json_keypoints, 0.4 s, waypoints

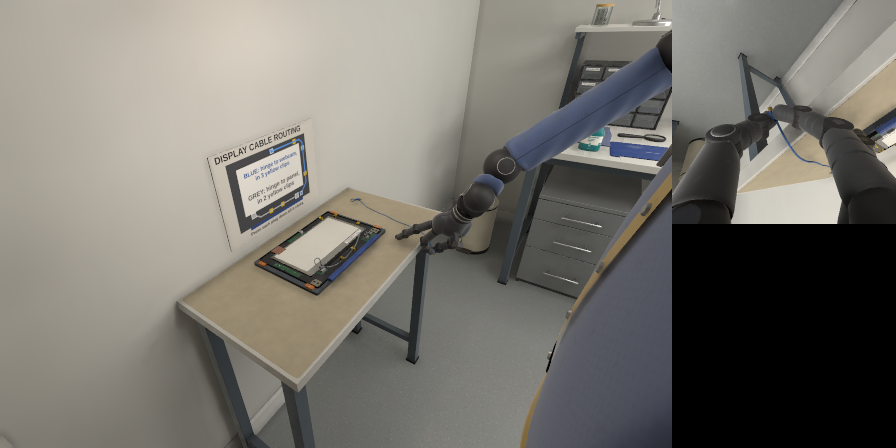R 606 -507 806, 50 -6 -87, 66 68 33, 46, tips 0 -20 181, 15 -5 169, -15 102 173. Base. Camera 164 330 1468, 61 -59 -52, -72 -70 -5
{"arm": {"points": [546.4, -500.2, 910.0, 584.5, -529.2, 795.1, 627.7, -484.6, 817.1], "thumb": [0.0, -19.8, 180.7], "index": [15.2, -4.7, 168.5], "middle": [-15.2, 101.9, 173.5]}, "base": [0.0, 0.0, 0.000]}

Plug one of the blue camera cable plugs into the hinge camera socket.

{"arm": {"points": [545.6, -519.4, 961.8, 606.1, -512.5, 855.3, 618.6, -468.3, 877.5], "thumb": [0.0, -14.2, 178.7], "index": [15.2, -12.5, 163.8], "middle": [-15.2, 101.3, 173.8]}}
